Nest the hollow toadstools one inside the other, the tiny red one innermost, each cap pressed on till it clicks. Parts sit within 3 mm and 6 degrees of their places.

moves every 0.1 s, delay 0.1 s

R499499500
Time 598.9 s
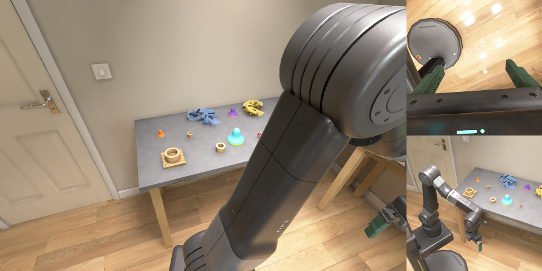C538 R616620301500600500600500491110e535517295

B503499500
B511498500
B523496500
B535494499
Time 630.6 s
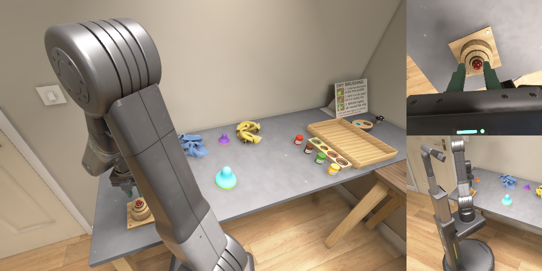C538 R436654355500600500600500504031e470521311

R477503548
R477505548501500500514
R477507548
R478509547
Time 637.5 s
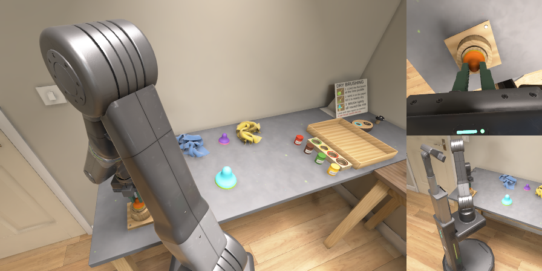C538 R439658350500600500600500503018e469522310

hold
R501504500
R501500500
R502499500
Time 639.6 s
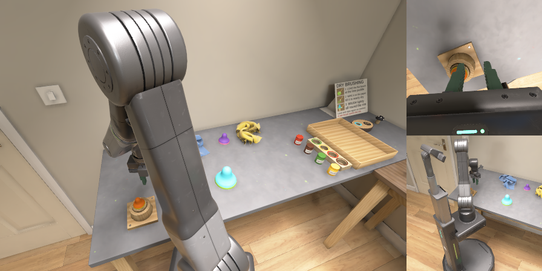C538 R451649366499600499600501503033e480519313

R536504543501499499514
R536503543
R536503543500499499504
R536504542500499500500
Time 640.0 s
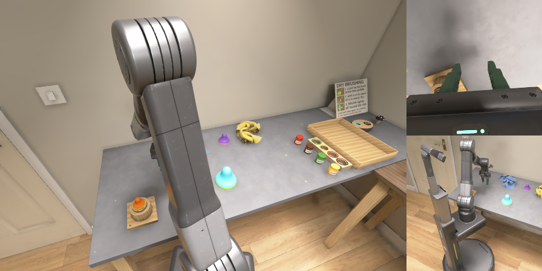C538 R466650384499600500600501505047e483522325

R535504543501498500503
R535503543
R535503542501499499500
R536503542500499499500
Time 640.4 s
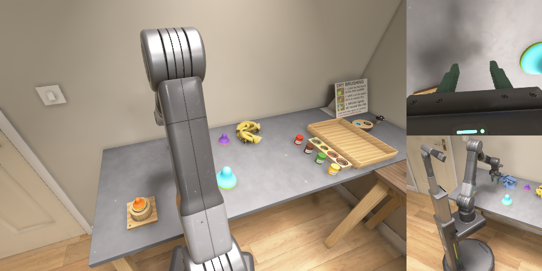C538 R481652403499600500600501507054e488527338

R535503542500498499500
R535503542501498500500
R535503541
R535503541501499500500
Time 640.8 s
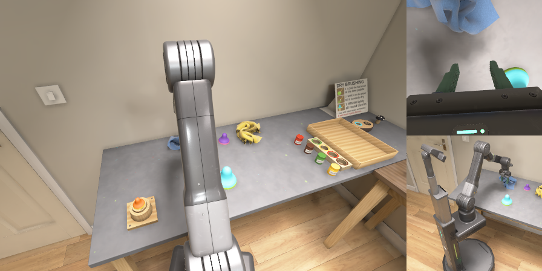C538 R496654421500600500600500509054e493535350

R535503541
R535502542500499499500
R535503542
R535504542501499500500
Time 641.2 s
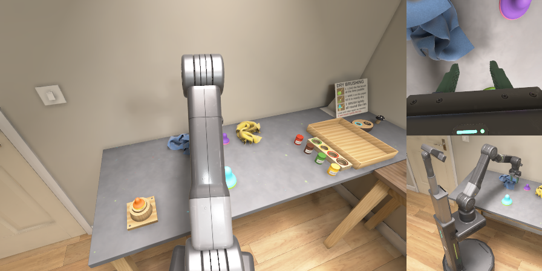C538 R511655439500600500599500511054e500545363

R534505540
R531508537
R526511532
R518512521
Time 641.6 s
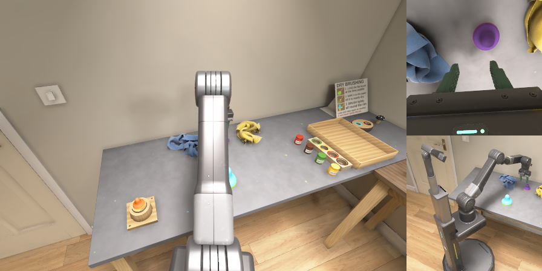C538 R525658457500600500599500512054e508559375

R509511510
R503507503
hold
hold
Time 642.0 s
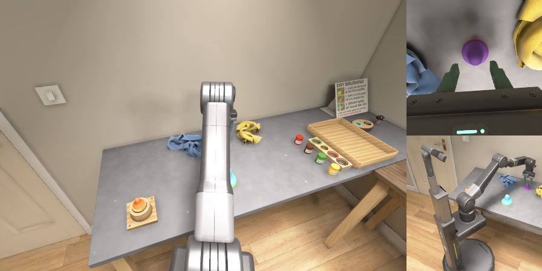C538 R530662463500600500599500512054e510568379

hold
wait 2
R499498498
hold
hold
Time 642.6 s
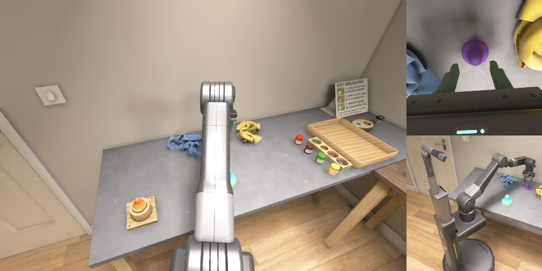C538 R530662463500600500599500511054e510567379

hold
R500510500
R500520501
R500522501499500500500
